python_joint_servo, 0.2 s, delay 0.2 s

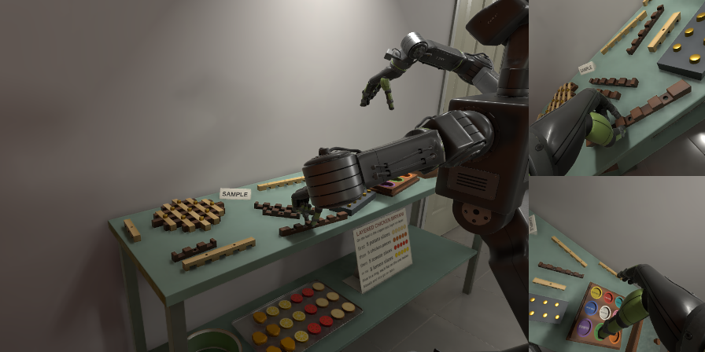R joints 117 36 -84 109 -98 93 -108, 463 -103 328, 1 0 -100, 100 0 1, 96, tips 15 -12 123, 21 106 124, 4 106 125, -13 107 122, -28 104 102. L joints 42 83 -64 135 37 -56 60, 376 293 26, 1 1 -100, -99 10 0, 5, tips 15 -32 123, 16 -61 125, 7 -44 69, -10 -40 61, -21 -41 55. Torso joints 415. Base. Camera -297 968 484, 76 -57 -32, -60 -80 0
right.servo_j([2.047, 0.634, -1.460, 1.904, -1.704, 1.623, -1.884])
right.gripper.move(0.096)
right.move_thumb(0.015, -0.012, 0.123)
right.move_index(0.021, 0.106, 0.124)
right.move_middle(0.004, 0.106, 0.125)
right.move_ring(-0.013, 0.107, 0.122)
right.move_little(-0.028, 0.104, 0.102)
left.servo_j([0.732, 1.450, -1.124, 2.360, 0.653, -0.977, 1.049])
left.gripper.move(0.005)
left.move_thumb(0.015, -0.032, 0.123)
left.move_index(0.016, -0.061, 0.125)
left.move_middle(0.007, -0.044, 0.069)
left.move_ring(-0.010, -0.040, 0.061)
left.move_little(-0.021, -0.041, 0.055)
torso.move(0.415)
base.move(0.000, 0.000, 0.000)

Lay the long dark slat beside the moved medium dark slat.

left.servo_j([0.744, 1.459, -1.113, 2.372, 0.678, -0.988, 1.040])
left.gripper.move(0.000)
left.move_thumb(0.016, -0.041, 0.121)
left.move_index(0.017, -0.052, 0.122)
left.move_middle(0.007, -0.044, 0.065)
left.move_ring(-0.010, -0.041, 0.058)
left.move_little(-0.021, -0.041, 0.053)
